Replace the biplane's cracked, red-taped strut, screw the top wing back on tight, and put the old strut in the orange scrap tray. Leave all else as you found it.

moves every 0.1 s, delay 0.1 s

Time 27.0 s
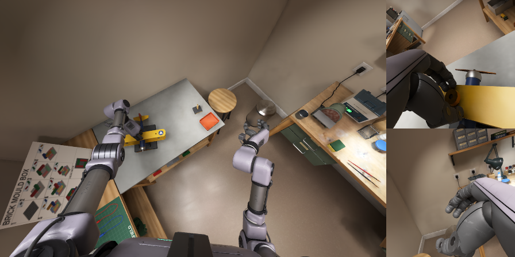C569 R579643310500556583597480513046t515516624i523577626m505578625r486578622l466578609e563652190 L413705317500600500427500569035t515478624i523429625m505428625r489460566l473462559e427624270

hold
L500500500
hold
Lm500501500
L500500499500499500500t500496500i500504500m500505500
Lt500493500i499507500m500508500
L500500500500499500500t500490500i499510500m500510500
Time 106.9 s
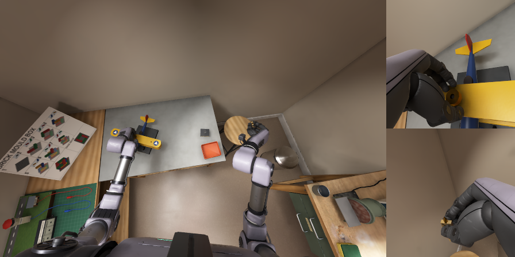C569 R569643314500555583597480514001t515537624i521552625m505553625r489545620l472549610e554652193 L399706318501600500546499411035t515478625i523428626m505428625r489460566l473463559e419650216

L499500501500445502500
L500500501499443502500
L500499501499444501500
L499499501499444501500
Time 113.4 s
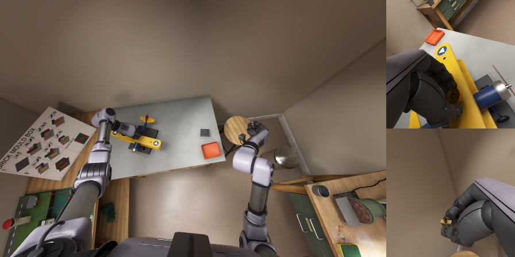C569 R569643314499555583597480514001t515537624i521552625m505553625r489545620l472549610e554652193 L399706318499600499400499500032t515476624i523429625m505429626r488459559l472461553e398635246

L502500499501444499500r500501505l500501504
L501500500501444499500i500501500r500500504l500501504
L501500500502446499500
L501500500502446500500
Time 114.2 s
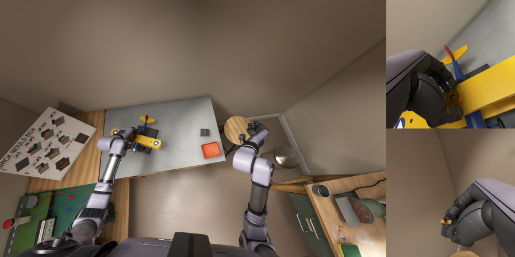C569 R569643314500555583597480514001t515537624i521552625m505553625r489545620l472549610e554652193 L399706318502600499507499400034t515478624i523428625m505428626r489460566l473462559e409647214

L500500501500444502500
L500500501500444501500
L499500501500444501500
L499500501499444502500
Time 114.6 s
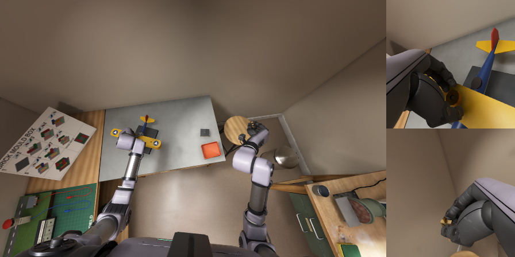C569 R569643313500555583597480514001t515537624i521552625m505553625r489545620l472549610e554652193 L399706318502600500579499438034t515478624i523428625m505428626r489460566l473462559e427651223

L499500501499445502500
L500500501499443501500
L499499500499444500500
L499499500498444500500
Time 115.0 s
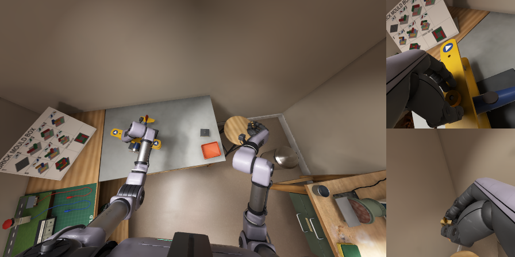C569 R569643314500555583597480514001t515537624i521552625m505553625r489545620l472549610e554652193 L399706318501600502599499516034t515478624i523428625m505428626r489460566l473462559e434647244

L499499499498445501500
L500498500498445501500
L500499499498453500500
L499498499499464500500
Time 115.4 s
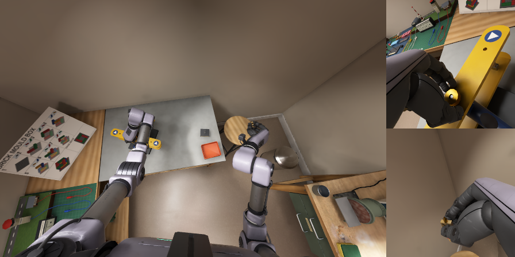C569 R569643314500555583597480514001t515537624i521552625m505553625r489545620l472549610e554652193 L399706318500600501557499582034t515478624i523428625m505428626r489460566l473462559e432636264

L500499498499479500500
L500499499499493499500
hold
hold
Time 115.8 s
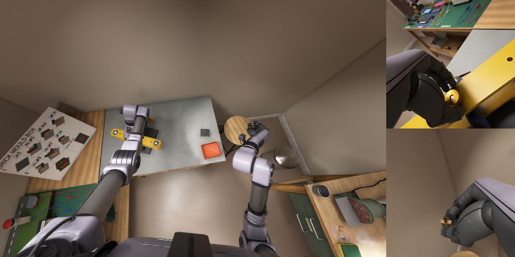C569 R569643314500555583597480514001t515537624i521552625m505553625r489545620l472549610e554652193 L399706318500600500534500594034t515478624i523428625m505428626r489460566l473462559e430632269

Li500501500m500502499
L500500500500501500500t500496500i500505500m500506499
Lt500493500i499508500m500509500
L500501500500501500500t500490500i499510500m500510500
L500500500500502500500t500490500i499508500m500504500
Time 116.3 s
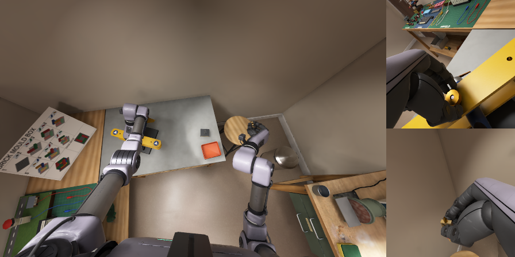C569 R569643314500555583597480514001t515537624i521552625m505553625r489545620l472549610e554652193 L399706318500600500535500594023t515473624i522434625m505435625r489460566l473462559e430633268

L500500501500503500500t500501500i500501500m500501499
L500501501500510500500t502483494i499509496m500510495r500500499l500500499
L500500501500520500500t504468486i499516493m500518492r500500497l500500497
L500500501501536500500t505464483i498519492m500521490
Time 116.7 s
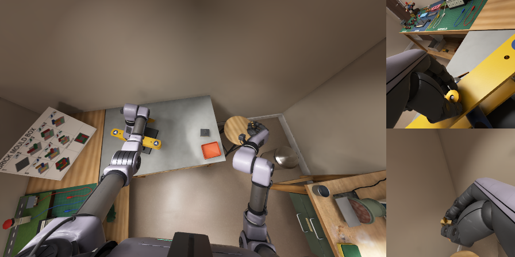C569 R569643314500555583597480514001t515537624i521552625m505553625r489545620l472549610e554652193 L399706318500600500546500589018t515470624i522438625m505436625r489460565l473462559e432635265

L500500501501550500500t503467485i499516494m500519491r500500497l500500498
L501500500500556501500t504466484i499517494m500520491r500500497l500500498
L501500500500557501500t504462480i498519492m500522489l500500498
L501500500501558500500t505458476i498521491m500524487r500500497l500500498
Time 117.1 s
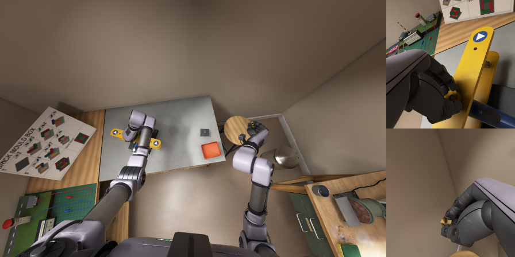C569 R569643314500555583597480514001t515537624i521552625m505553625r489545620l472549610e554652193 L399706318500600500594500535016t516469624i522439625m505436625r489460561l473462555e434647244

L500500499501557500500t505456474i498523490m500525486l500499498
L500500499501558500500r500499497l500499498
L499500499500558500500l500499498
L499500499500557500500
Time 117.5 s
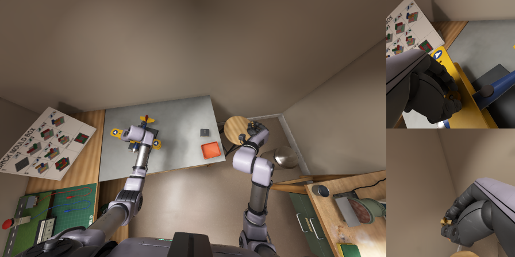C569 R569643314500555583597480514001t515537624i521552625m505553625r489545620l472549610e554652193 L400706318500600499587500450015t516468624i522439625m505437625r488459558l473461553e427651223

L499500499501557500500t505457475i498522490m500525487r500499499l500499499
L498500499501559499500
L498500499500559499500t505458476i498521491m500524487r500499499l500499499
L498500499500558499500
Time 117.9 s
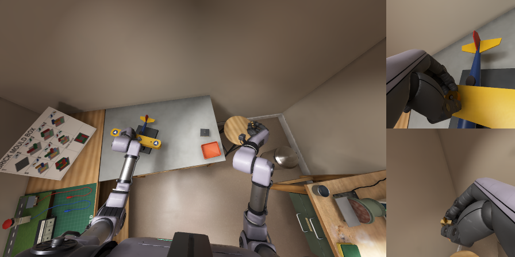C569 R569643314500555583597480514001t515537624i521552625m505553625r489545620l472549610e554652193 L400706318499600499519500402015t515469624i522439625m505437625r488458556l472460551e408647214

L498500500500555499500t504459477i498520491r500499499
L497500500500555499500
L497500500499556498500
L497500500499557498500
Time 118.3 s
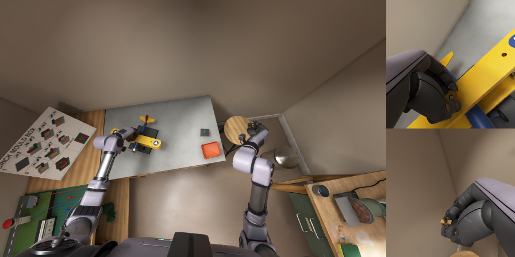C569 R569643314500555583597480514001t515537624i521552625m505553625r489545620l472549610e554652193 L400706317498600500440499420015t515468623i522439624m505437625r488457555l472460551e393639223

L497500501499557499500
L497500501499553499500
L498500501499549499500
L498499502499544499500
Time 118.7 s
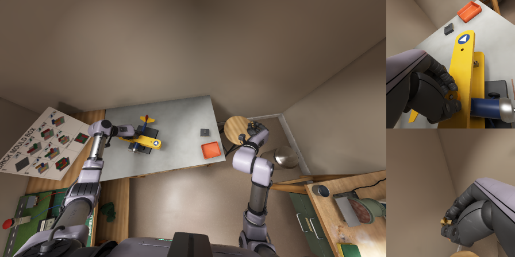C569 R569643314500555583597480514001t515537624i521552625m505553625r489545620l472549610e554652193 L399706317499600501401499489015t515468623i522439625m505436625r488457555l472460551e399635247

L499499502499537500500
L499499502499531500500
L500499501499526500500
L500499501499521501500
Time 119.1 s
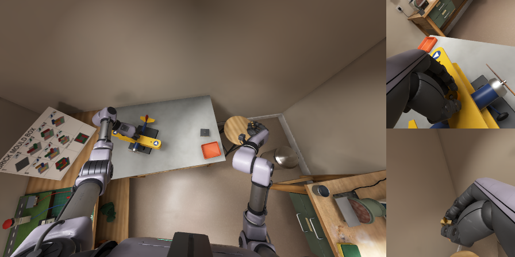C569 R569643314500555583597480514001t515537624i521552625m505553625r489545620l472549610e554652193 L399706317501600501409500541015t516468623i522439625m505437625r488457555l472460551e408630263

L500499501499517501500
L500499501499510500500
hold
hold
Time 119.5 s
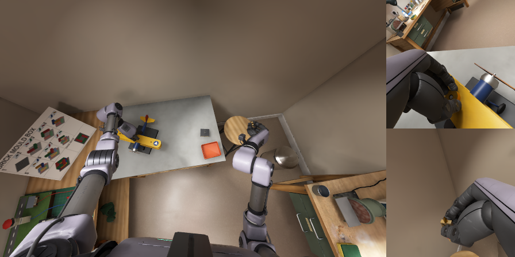C569 R569643314500555583597480514001t515537624i521552625m505553625r489545620l472549610e554652193 L398706317500600500419500559015t516468623i522439625m505437625r488457555l472460551e411627268

R502504495494498495500 Lt502464482i499518493m500521490
R504509490488496490500 L500499501500501500500t500484495i499508498m500509497
R506515485482495485500 Lt500501500i500499500m500501500
R506518482478493482500 L500500501500500500500m500500499
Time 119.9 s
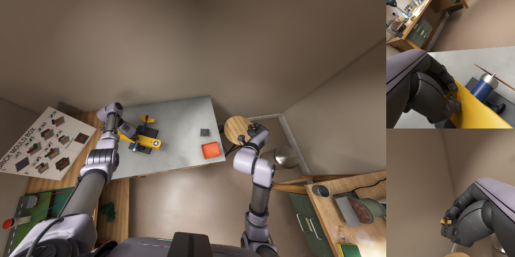C569 R571646310503565576594472520001t515537624i521552625m505553625r489545620l472549610e557651191 L398706317500600500419500559016t516469624i522438625m505436626r488457555l472460551e411627269

R507521479475492480500 L500500501m500499499
R508522479474491480500 L500499500500499500500t499500500i500500499
R508523478473490480500 L500493500500492500500t499501500i500499500m500498500
R507522479473490480500 L500487500500484500500t499506500i501494500m500495500r500501502l500501502
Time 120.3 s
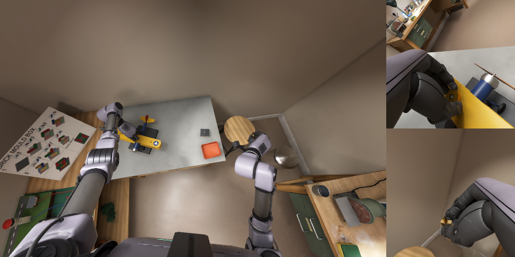C569 R574656300518586549579458545001t515537624i521552625m505553625r489545620l472549610e560650186 L399706317500600500418500557021t516471624i522436625m505434625r488457555l472460551e410628267

R507523478472489481500 L499481499500474501500t499510500i501489500m500491500r500502506l501502505
R507523479473489482500 L500478499500468502500t500511500i501488500m500490500r500503506l501503506
R507523480474489483500 L503476495501469508500t500510500i501489500m500490500r500502506l500501505
R505522482476490485500 L503475491502472516500t500510500i501490500m500490500r500501505l500500504
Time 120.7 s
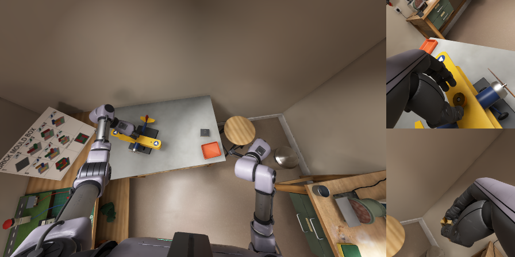C569 R579667290538591516558463573001t515537624i521552625m505553625r489545620l472549610e559650183 L398697317496600500403496522042t515481624i523424625m505424625r489460561l473462556e399634248

R505516485481492488500 L505475489503474522500t500508500i501492500m500492500
R504512489486494492500 L504476488504476525500i500496500m500496500
R503508493491496495500 L504473486508476526500m500499500r500500501
L503472485513476525500
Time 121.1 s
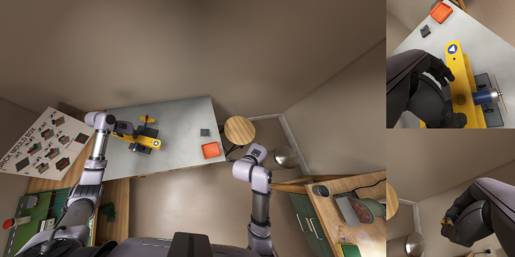C569 R581673283551586498544476586001t515537624i521552625m505553625r489545620l472549610e557649181 L399686312463593498408463484059t515490624i524415625m505415625r489460565l473462559e399641231

L502470484519477522500
L501469483523479518500
L499467481528481513500
L498467480532484507500
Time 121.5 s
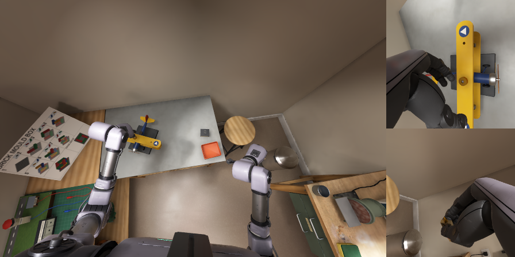C569 R581673283552586497543477587001t515537624i521552625m505553625r489545620l472549610e557649181 L399672305437578507434452443060t515491624i524415625m505415625r489460566l473462559e406646212

L497467480534489502500
L497468481533493498500
L498473485528496497500
L499481489521499497500
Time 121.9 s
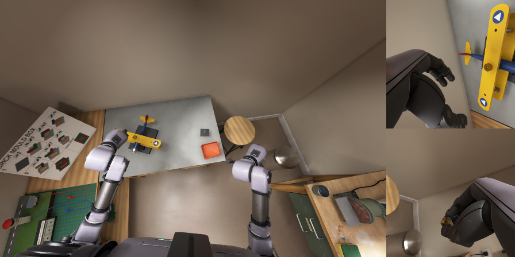C569 R581673283551586497543477587001t515537624i521552625m505553625r489545620l472549610e557649181 L397657298434568532446486417060t515491624i524415625m505415625r489460566l473462559e395635186

L500491495512501498500
L500498498504501499500
L500501500
hold
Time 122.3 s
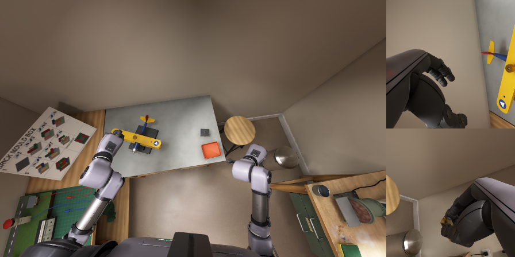C569 R581673283551586497543477587001t515537624i521552625m505553625r489545620l472549610e557649181 L398653296436565542445500416060t515491624i524415625m505415625r489460566l473462559e389629181

hold
B499506508
B498519524
B496533541
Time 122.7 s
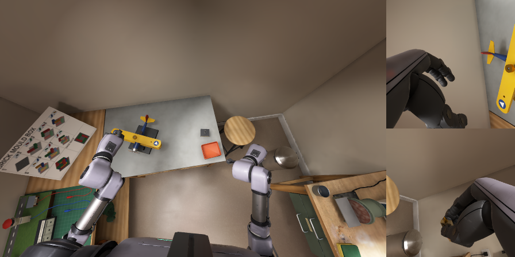C569 R579673284552586498542477588001t515537624i521552625m505553625r489545620l472549610e555649183 L395654295435565541447500415060t515491624i524415625m505415625r489460566l473462559e386629178

B494544554
B493548559
B493544555
B495535543
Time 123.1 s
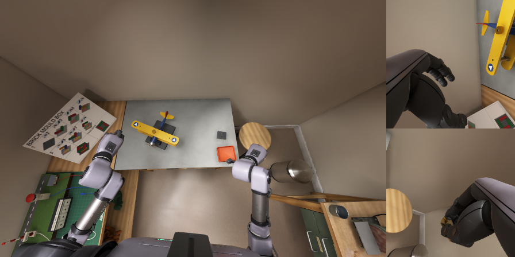C568 R573671287552586499540477589001t515537624i521552625m505553625r489545620l472549610e551647185 L389651292434564539449500414060t515491624i524415625m505415625r489460566l473462559e383626174

B498520525
hold
hold
hold
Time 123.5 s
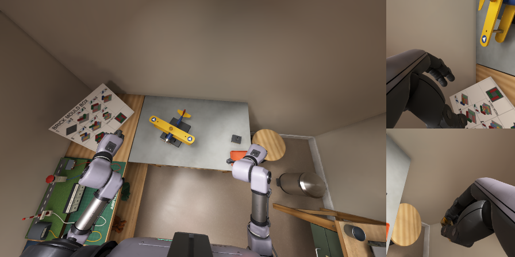C569 R583673279552586497544477587001t515537624i521552625m505553625r489545620l472549610e559649178 L400653294436565542445500417060t515491624i524415625m505415625r489460566l473462559e390628179

hold
hold
hold
R499510500499499500500
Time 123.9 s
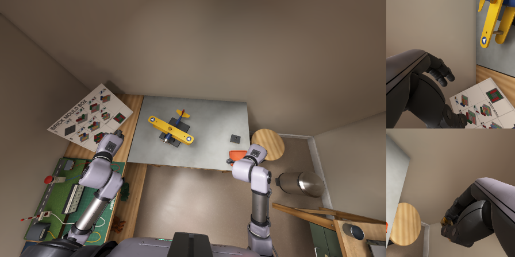C568 R583674283551586498542477588001t515537624i521552625m505553625r489545620l472549610e560650182 L399654294435564541447500415060t515491624i524415625m505415625r489460566l473462559e392629179

R499522501497499499500
R498534502495498499500
R497543502493498499500
R497549502492498499500
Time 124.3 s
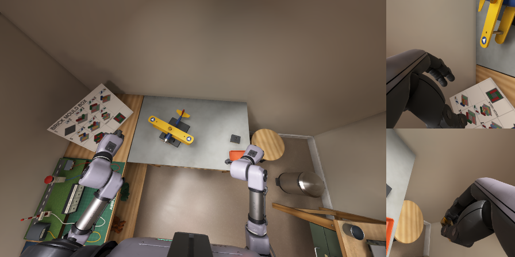C568 R582685284553585494540481590001t515537624i521552625m505553625r489545620l472549610e556651182 L399654294435564541447500415060t515491624i524415625m505415625r489460566l473462559e392629179

R496553502492497499500
R496554502493497499500
R496553502493497499500
R497549503493497499500
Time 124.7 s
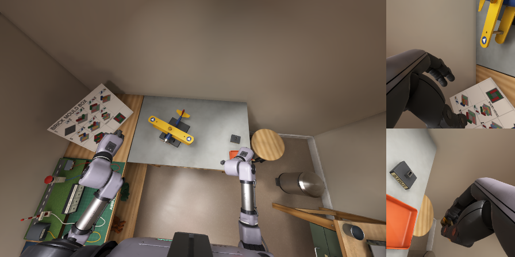C568 R580709284555583486537492593001t515537624i521552625m505553625r489545620l472549610e552652188 L399654294435564541447500415060t515491624i524415625m505415625r489460566l473462559e392629179

R498542502494497499500
R498533501495498499500
R498522501497499500500
R499511501
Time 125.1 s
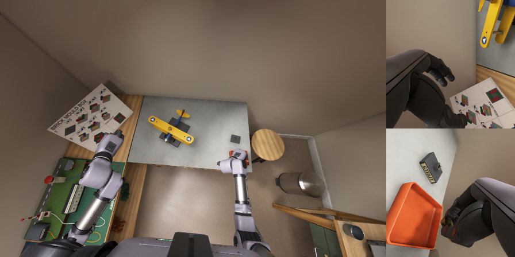C568 R580725285557580481533499594001t515537624i521552625m505553625r489545620l472549610e551653195 L399654294435564541447500415060t515491624i524415625m505415625r489460566l473462559e392629179

R500504500499500500500
hold
R500499500
hold
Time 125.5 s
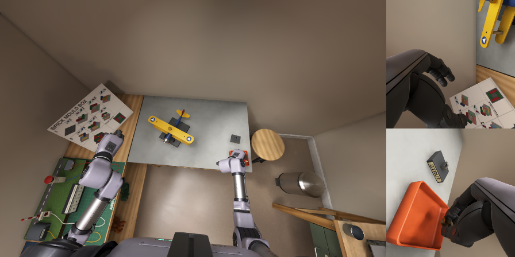C568 R579727285557580480533500594001t515537624i521552625m505553625r489545620l472549610e551653196 L399654294435564541447500415060t515491624i524415625m505415625r489460566l473462559e392629179

hold
hold
R501500500
hold
hold
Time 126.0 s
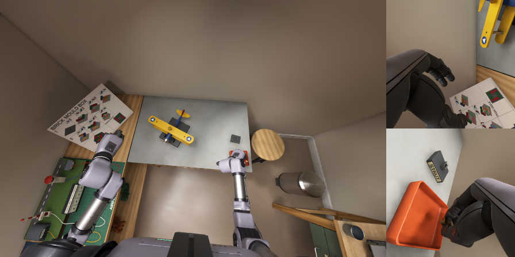C568 R580727285557580480533500594001t515537624i521552625m505553625r489545620l472549610e551653196 L399654294435564541447500415060t515491624i524415625m505415625r489460566l473462559e392629179

hold
R500510500
R500522500
R499528500
R499527500
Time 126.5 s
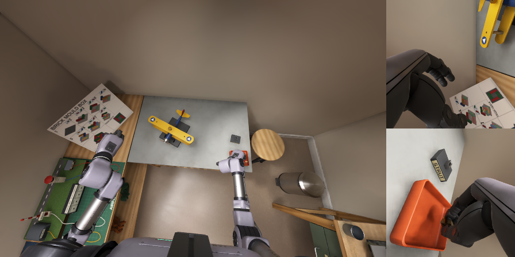C568 R580733285557580480533500594001t515537624i521552625m505553625r489545620l472549610e551653200 L399654294435564541447500415060t515491624i524415625m505415625r489460566l473462559e392629179

R500522500
R500516500
R500508500
hold
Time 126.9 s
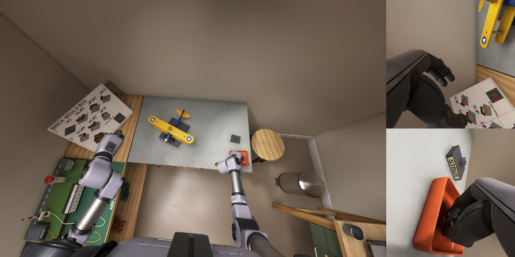C568 R580742285557580480533500594001t515537624i521552625m505553625r489545620l472549610e551654204 L399654294435564541447500415060t515491624i524415625m505415625r489460566l473462559e392629179

hold
Rt502511496i499492497m500497499
Rt500499500i500499500m500499500
Ri500501500m500501500r500501500l500501500
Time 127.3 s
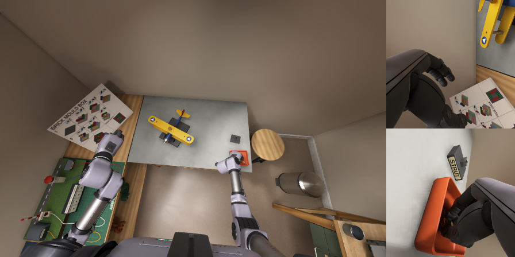C568 R580742285557580480533500594002t515535624i521551625m505553625r489545620l472549610e551654204 L399654294435564541447500415060t515491624i524415625m505415625r489460566l473462559e392629179

hold
Rt500501500i500502500m500502500r500502500l500502500
R500499499t500500499i500503500r500502500l500502500
R499489499501500500500t501497499i501507500m500505499r499506500l499505500
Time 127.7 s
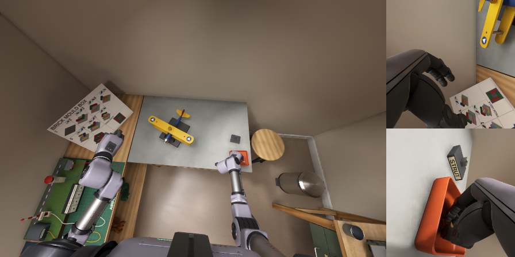C568 R580742285557580480533500594006t515534624i521553625m505555625r489546620l471551610e551654204 L399654294435564541447500415060t515491624i524415625m505415625r489460566l473462559e392629179

R500475500t501492499i501513500m500509499r499512501l498510500
R499460500501501500500t500491500i501513500m500511500r499516501l497512500
R498449501502502499500t500495501i501508501l497513500
R496445501504502499500t500499501r499510501l498509500
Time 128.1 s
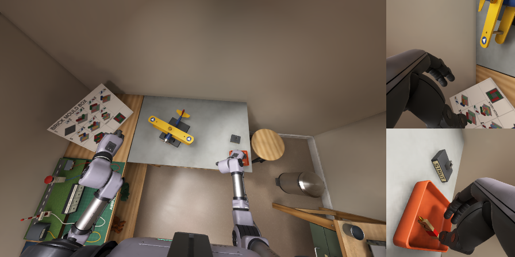C568 R579726285557580481534498594026t515526624i522567625m505566625r488562621l468564610e550653195 L399654294435565541447500415060t515491624i524415625m505415625r489460566l473462559e392629179

R496446501505502499500
R497456501504502499500
R498470501502502499500
R499484501
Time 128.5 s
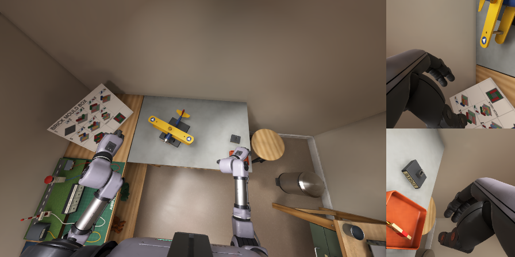C568 R578707286557581484537492593026t515526625i522567626m505567625r487567622l467568610e548652189 L399654294435564541447500415060t515491624i524415625m505415625r489460566l473462559e392629179

hold
hold
hold
R500500500
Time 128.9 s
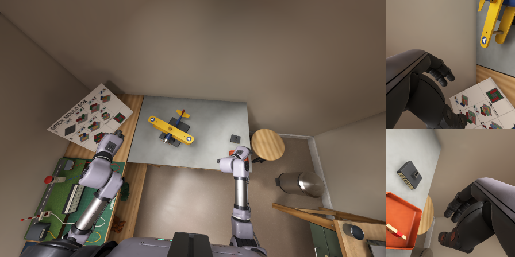C568 R578706286557580484537492593026t515526625i522567626m505567625r487567622l467568610e547652189 L399654294435564541447500415060t515491624i524415625m505415625r489460566l473462559e392629179

hold
hold
hold
hold
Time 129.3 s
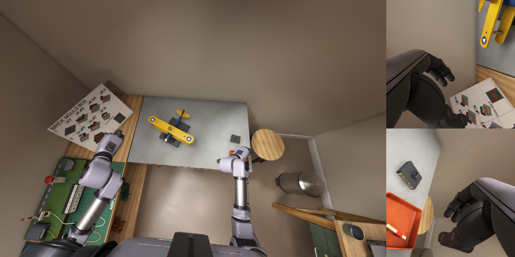C568 R578706286557580484537492593026t515526625i522567626m505567625r487567622l467568610e547652189 L399654294435564541447500415060t515491624i524415625m505415625r489460566l473462559e392629179

hold
hold
hold
hold
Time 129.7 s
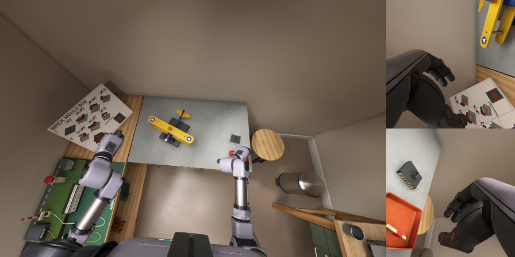C568 R578706286557580484537492593026t515526625i522567626m505567625r487567622l467568610e547652189 L399654294435564541447500415060t515491624i524415625m505415625r489460566l473462559e392629179

done
